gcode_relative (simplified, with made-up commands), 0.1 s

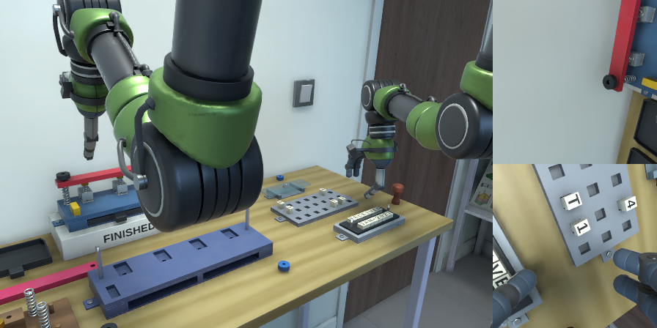R 459 -411 87, 40 -8 -91, 88 -25 40, 61, tips 0 -40 145, 12 38 146, -12 38 147. L 636 221 303, 83 0 -55, -55 0 -83, 126, tips 0 75 145, 12 -74 147, -12 -74 147. Base. Camera -135 384 471, 77 -55 -34, -58 -82 2

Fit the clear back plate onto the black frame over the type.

T1 G91 G1 X11.2 Y3.1 Z-0.1 A2.5 B0.0 C-8.0 S61.0
